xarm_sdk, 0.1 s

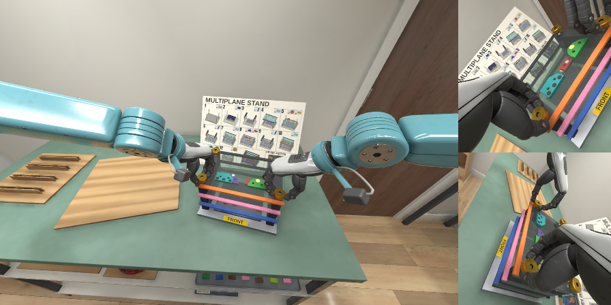R 429 -107 168, -1 0 -100, 48 88 0, 23, tips 16 28 124, 24 65 125, 6 66 125. L 470 105 168, 1 0 -100, -87 49 0, 22, tips 16 -27 124, 24 -64 125, 6 -65 126. Base. Head 4 39. Camera 171 6 507, 77 6 -63, 7 -100 0
right.set_servo_cartesian([429.4, -106.8, 168.2, -179.8, -0.3, 151.3])
right.set_gripper_position(202)
right.move_thumb(15.7, 27.6, 124.3)
right.move_index(24.2, 64.7, 125.4)
right.move_middle(6.4, 66.1, 124.9)
left.set_servo_cartesian([469.7, 105.1, 168.1, -179.8, 0.4, -119.1])
left.set_gripper_position(198)
left.move_thumb(16.0, -27.0, 124.5)
left.move_index(24.0, -64.0, 125.2)
left.move_middle(5.7, -64.6, 125.7)
base.move(0.0, 0.0, 0.0)
head.move(4.1, 39.4)

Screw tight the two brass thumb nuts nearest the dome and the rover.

right.set_servo_cartesian([430.5, -107.6, 168.0, -180.2, 0.0, 133.8])
right.set_gripper_position(69)
right.move_thumb(16.0, 38.0, 121.9)
right.move_index(23.1, 59.3, 124.0)
right.move_middle(6.2, 61.1, 123.2)
left.set_servo_cartesian([470.5, 106.2, 168.0, -180.2, 0.0, -136.6])
left.set_gripper_position(68)
left.move_thumb(16.0, -38.8, 121.5)
left.move_index(23.1, -58.6, 123.7)
left.move_middle(5.7, -58.9, 123.7)
base.move(0.0, 0.2, 0.0)
head.move(4.2, 39.4)
